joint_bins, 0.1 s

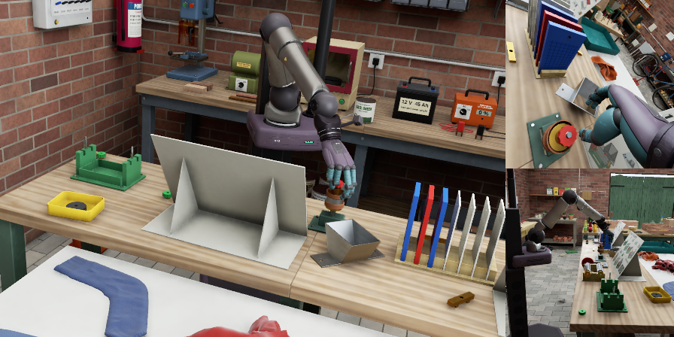R joints 26 41 39 85 -33 26 8, 672 39 147, 0 0 -100, 97 24 0, 50, tips 12 15 124, 24 80 125, 7 80 125, -10 40 66, -21 39 59. Torso joints 697. Base. Camera 1991 -453 733, -91 17 -37, 15 98 9

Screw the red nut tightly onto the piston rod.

127 120 127 139 128 123 134 137 129 128 128 128 128 128 128 128 128 128 128 128 128 128 128 128 128 128 128
